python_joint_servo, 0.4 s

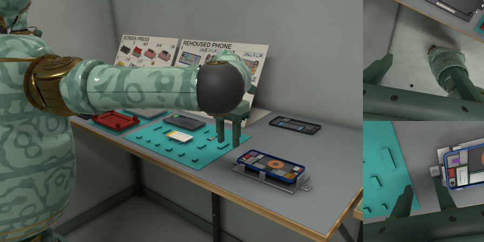R joints 113 80 -108 110 120 -100 71, 432 -428 63, 0 0 -100, -17 -99 0, 41. L joints 103 83 -65 127 164 -144 104, 354 374 212, 0 0 -100, 0 -100 0, 110. Torso joints 261. Base. Camera -289 -800 463, 74 55 -38, 57 -82 -7
right.servo_j([1.971, 1.402, -1.884, 1.928, 2.102, -1.752, 1.235])
right.gripper.move(0.041)
left.servo_j([1.796, 1.452, -1.142, 2.213, 2.858, -2.511, 1.810])
left.gripper.move(0.110)
torso.move(0.261)
base.move(0.000, 0.000, 0.000)

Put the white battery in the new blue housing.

right.servo_j([1.937, 1.164, -1.863, 1.985, 2.093, -1.700, 1.503])
right.gripper.move(0.072)
left.servo_j([1.795, 1.453, -1.142, 2.213, 2.856, -2.510, 1.808])
